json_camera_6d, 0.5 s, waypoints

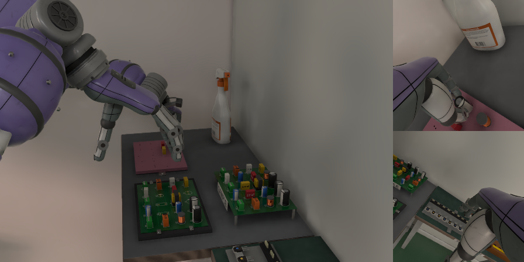R -93 32 632, 1 93 37, 99 -6 14, 96, tips 15 -12 123, 21 106 124, 4 106 125, -13 107 122. L -75 22 1309, 1 93 38, -34 36 -87, 12, tips 15 -28 124, 15 -66 125, 6 -43 74, -10 -40 66. Base. Camera 546, -1 -93 -37
{"right": {"position": [-0.093, 0.032, 0.632], "rotation": [-0.149, -0.362, 0.920, 0.989, -0.062, 0.136], "gripper": 0.096, "thumb": [0.015, -0.012, 0.123], "index": [0.021, 0.106, 0.124], "middle": [0.004, 0.106, 0.125], "ring": [-0.013, 0.107, 0.122]}, "left": {"position": [-0.075, 0.022, 1.309], "rotation": [0.942, 0.118, -0.315, -0.336, 0.356, -0.872], "gripper": 0.012, "thumb": [0.015, -0.028, 0.124], "index": [0.015, -0.066, 0.125], "middle": [0.006, -0.043, 0.074], "ring": [-0.010, -0.040, 0.066]}, "base": [0.000, 0.000, 0.000]}

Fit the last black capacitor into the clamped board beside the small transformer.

{"right": {"position": [-0.094, 0.032, 0.632], "rotation": [-0.149, -0.362, 0.920, 0.989, -0.062, 0.136], "gripper": 0.096, "thumb": [0.015, -0.012, 0.123], "index": [0.021, 0.106, 0.124], "middle": [0.004, 0.106, 0.125], "ring": [-0.013, 0.107, 0.122]}, "left": {"position": [-0.075, 0.022, 1.309], "rotation": [0.942, 0.117, -0.315, -0.336, 0.356, -0.872], "gripper": 0.000, "thumb": [0.016, -0.041, 0.121], "index": [0.017, -0.052, 0.122], "middle": [0.006, -0.043, 0.072], "ring": [-0.010, -0.040, 0.064]}, "base": [0.000, 0.000, 0.000]}
